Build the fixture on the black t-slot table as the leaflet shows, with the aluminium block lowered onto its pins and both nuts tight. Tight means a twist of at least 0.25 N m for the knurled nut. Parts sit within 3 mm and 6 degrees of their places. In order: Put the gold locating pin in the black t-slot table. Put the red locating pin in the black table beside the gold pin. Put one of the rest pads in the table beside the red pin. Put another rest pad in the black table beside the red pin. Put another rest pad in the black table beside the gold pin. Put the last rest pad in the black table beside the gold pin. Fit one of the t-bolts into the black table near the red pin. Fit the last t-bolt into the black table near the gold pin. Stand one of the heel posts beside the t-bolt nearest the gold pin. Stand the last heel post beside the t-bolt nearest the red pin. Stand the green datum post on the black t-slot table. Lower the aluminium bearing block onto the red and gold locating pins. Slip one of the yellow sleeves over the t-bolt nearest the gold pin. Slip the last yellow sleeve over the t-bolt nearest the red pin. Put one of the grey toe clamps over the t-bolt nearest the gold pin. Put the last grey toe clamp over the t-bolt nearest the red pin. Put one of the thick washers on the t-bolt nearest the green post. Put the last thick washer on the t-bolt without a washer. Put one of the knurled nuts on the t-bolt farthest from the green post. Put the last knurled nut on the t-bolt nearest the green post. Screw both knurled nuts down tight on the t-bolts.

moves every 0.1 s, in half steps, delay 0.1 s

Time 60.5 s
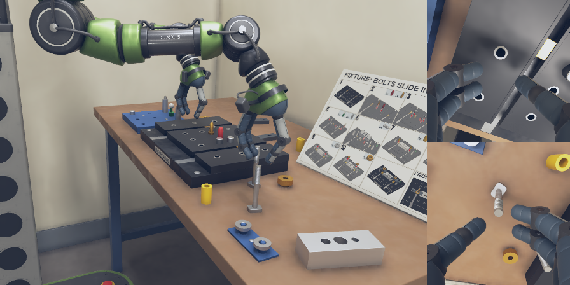C519 R526569436500600500422500562026t500478646i512521646m488521646e426510445 L482579553498600501574502433034t500526646i512476646m488476646e389512543

L385512588500512500500
L385512588500512498500
L385512590500510498500
L385512590500510500500
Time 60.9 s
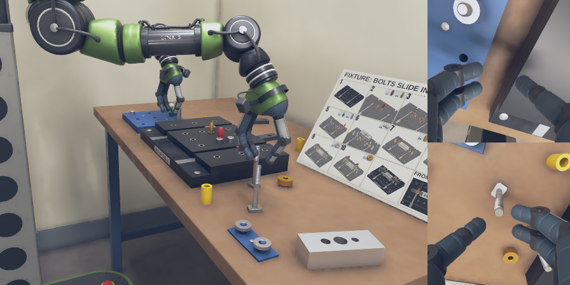C519 R527569436500600500422500562026t500478646i512521646m488521646e427510445 L464581568499600500569501428034t500526646i512476646m488476646e380511538

L385512590500510500500
L385514590500512500500
L387514588500512500500
L392514585500512500500
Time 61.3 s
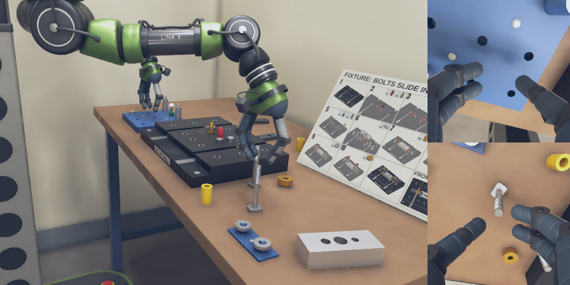C519 R527569436500600500422500562026t500478646i512521646m488521646e427510445 L446583582501600499565499424034t500526646i512476646m488476646e379510532

L402516577
L421518563502508502500
L443520544
L466514526
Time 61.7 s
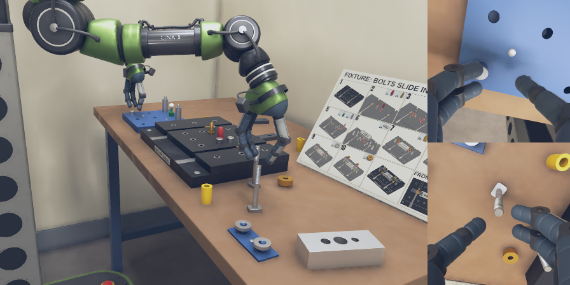C519 R527569436500600500422500562026t500478646i512521646m488521646e427510445 L431586594502600499561498421034t500526646i512476646m488476646e384511531

hold
hold
hold
L498498500500500500500
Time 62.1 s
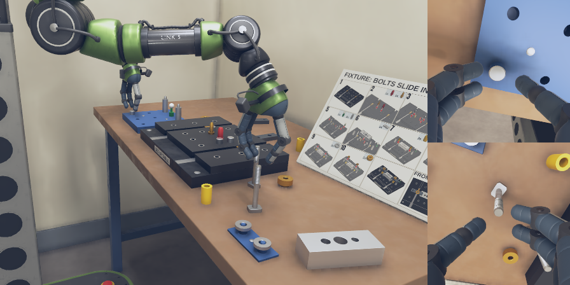C519 R527569436500600500422500562026t500478646i512521646m488521646e427510445 L428587596500600500560499420034t500526646i512476646m488476646e386511533

hold
L498500500t500497499i500502500m500502500
L500508498i500501500m500501500
L502520498t500494498i500503499m500504499
L502526498t500499500i500500501m500500501
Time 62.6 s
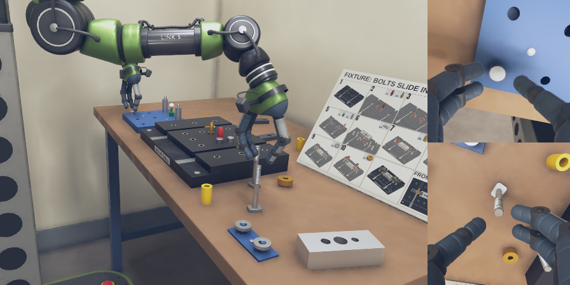C519 R527569436500600500422500562026t500478646i512521646m488521646e427510445 L428587596501600500560499420030t500524645i512477646m488477646e386511533

L500528500t500498500i500502500m500502500
L500520500t500501501i500500501
Lt500499500i500501499
Lt500496499i500504499m500504499
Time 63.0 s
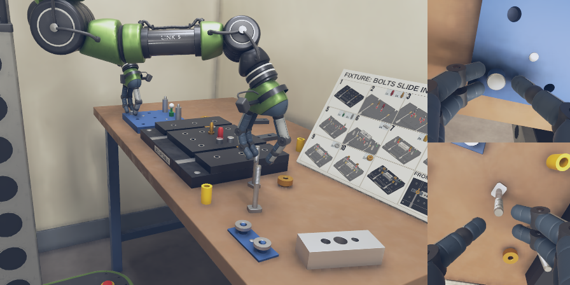C519 R527569436500600500422500562026t500478646i512521646m488521646e427510445 L429592596500600499560499420027t500522645i512478647m488478647e386511534

Lt500500501i500501500m500501500
Lt500498500i500502500m500502500
Lt500495498i500505499m500505499
Lt500496500i500504500m500504500
Lt500497501i500503501m500504501
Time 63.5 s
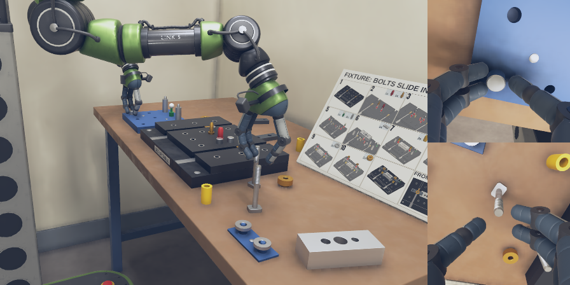C519 R527569436500600500422500562026t500478646i512521646m488521646e427510445 L429592596500600500560499420018t500518644i512482646m488483646e386511534

Li500503501m500503501
Lt500497501i500504501m500504501
Lt500495500i500505500m500505500
L498500498500502500500t500499500i500505500m500501500
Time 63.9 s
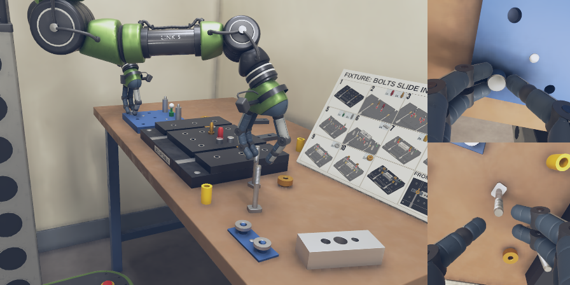C519 R527569436500600500422500562026t500478646i512521646m488521646e427510445 L429592596500600500560499420013t500516646i512485647m488485647e386511534

L498502498t500498499i500502499m500502499
Lt500495498i500504498m500505498
L498502498500500500500t500491496i500506497m500507497
Lt500490496m500508497
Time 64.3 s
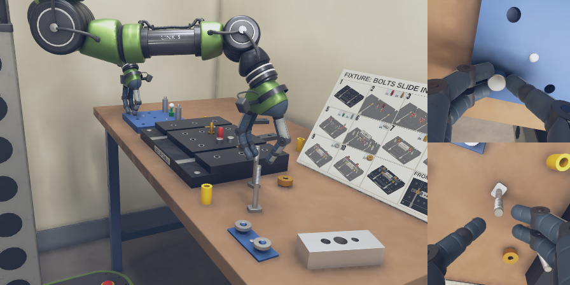C519 R527569436500600500422500562026t500478646i512521646m488521646e427510445 L429592596500600500560499420012t500515646i512487647m488486647e386511534

L498494500i500506498
L498476500
L507458490t500492497
L528444472500504500500
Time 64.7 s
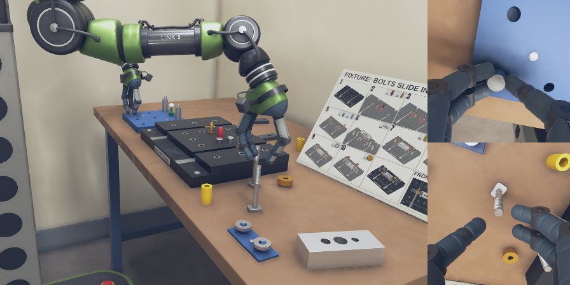C519 R527569436500600500422500562026t500478646i512521646m488521646e427510445 L429590596500600500560500420010t500514645i512487647m488487646e386511534

L552442446500508500500
L576454423500512500500
L591466408500514500500
L599478399500516498500
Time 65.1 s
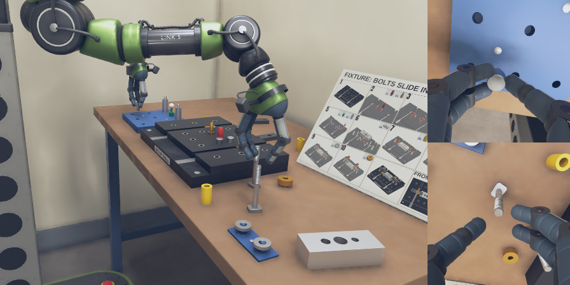C519 R527569436500600500422500562026t500478646i512521646m488521646e427510445 L437582588500600500556500417010t500514645i512487647m488487646e383510531

L602484397500516498500
L604486395498516498500
L604486395498516498500
L604486395498516498500
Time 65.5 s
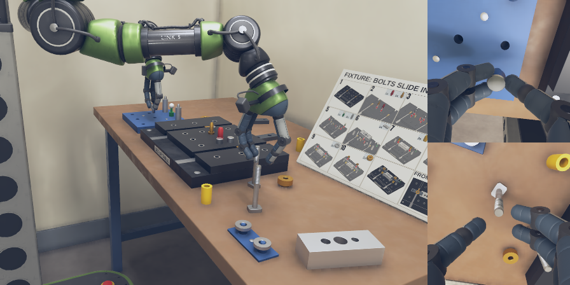C519 R527569436500600500422500562026t500478646i512521646m488521646e427510445 L454579572499600501549501413010t500514645i512487647m488487646e378510533

L604488395498516498500
L604488395498516498500
L606488395498516498500
L606486395498516498500
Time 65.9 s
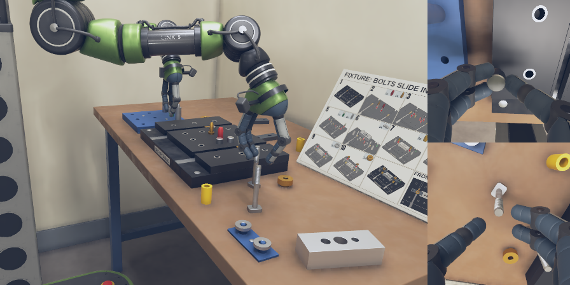C519 R527569436500600500422500562026t500478646i512521646m488521646e427510445 L469577557499600501542501409010t500514645i512487647m488487646e382511540

L604488397498516498500
L597494403498516498500
L584504414498514498500
L563518434
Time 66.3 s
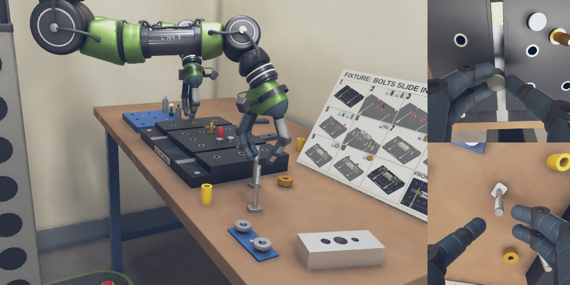C519 R527569436500600500422500562026t500478646i512521646m488521646e427510445 L487576539500600501532501405010t500514645i512487647m488487646e395511544

L541524457498506498500
L520518479i500507497
L509508493
hold
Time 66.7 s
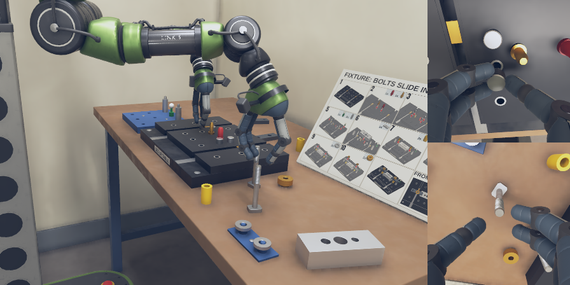C519 R527569436500600500422500562026t500478646i512521646m488521646e426510445 L494579532500600500529500404010t500514645i512487646m488487646e403511544

hold
hold
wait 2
L498502500
L498508502502500502500
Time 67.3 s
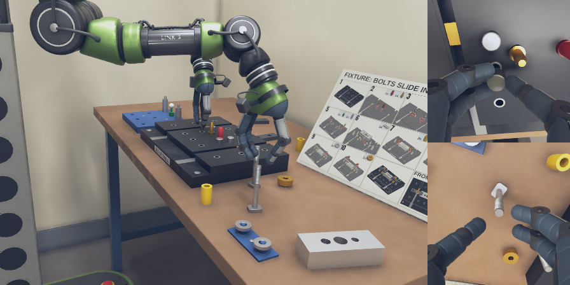C519 R527569436500600500422500562026t500478646i512521646m488521646e426510445 L495579532500600500529500404010t500514645i512487646m488487646e404511544

L500512502
L500514504
L500514502502500502500
L498514502
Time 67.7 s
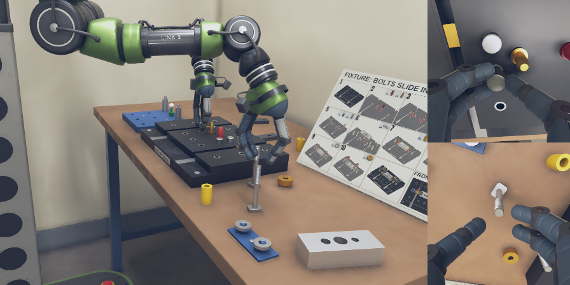C519 R527569436500600500422500562026t500478646i512521646m488521646e426510445 L495581532499600500529501404010t500514645i512487646m488487646e405510544

L498514500
L498514500
L498514500
L498512500
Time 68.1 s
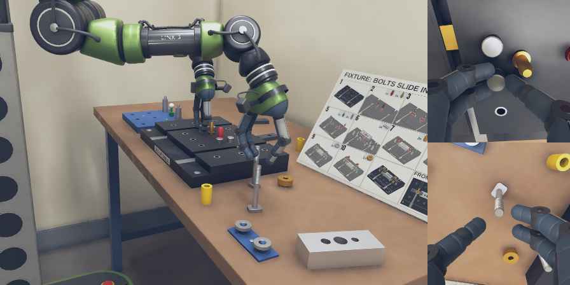C519 R527569436500600500422500562026t500478646i512521646m488521646e426510445 L495584532499600501529501404010t500514645i512487646m488487646e406510544

hold
hold
hold
R498516502500498500500t500504500i500497501m500497501 Lt500494498i500505498m500505498
R500538504t500503499i500499500m500499500 Lt500498499i500502499m500502499
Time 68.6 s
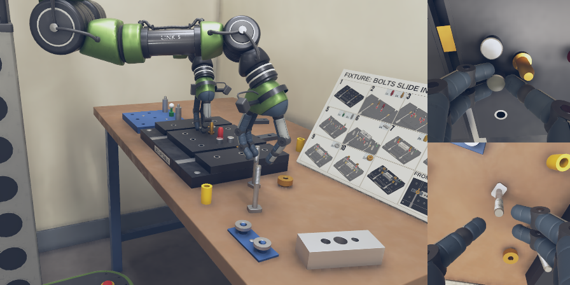C519 R527569436500600500422500562026t500478646i512521646m488521646e426510445 L495585532499600501529501404010t500514645i512487646m488487646e406510544

R500564504t500507498i500496499m500496499 Lt500501500i500499500m500499500
R500580502t500501500i500499500m500499500 L498498500t500502500i500498500m500498500
R498588500t500503499i500497499m500497499 L498488500t500504500i500497500m500497500
R498584500t500499501i500499501m500499501 L498478500t500505500i500496500m500496500
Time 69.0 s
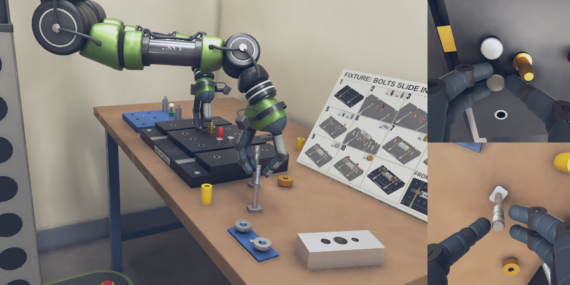C519 R527579436500600500421500562019t500483645i512518646m488518646e427511445 L495585532499600501529501404014t500515645i512485646m488484647e406510544

R498570500t500501500i500499500m500499500 L498468500t500508500i500493500m500493500
R498552500t500499501 L496468500
R496532502 L496476500
hold
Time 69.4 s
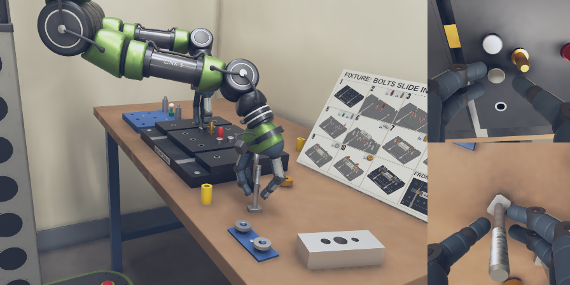C519 R527590436500600500421500562017t500483645i512517646m488517646e430511445 L495581532499600501529501404028t500523645i512479647m488478647e405510544

hold
R498500500
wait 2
Rt500505500i500496500m500496500 L498482504500506500500t500503501i500497500m500497500
L495466510500512500500
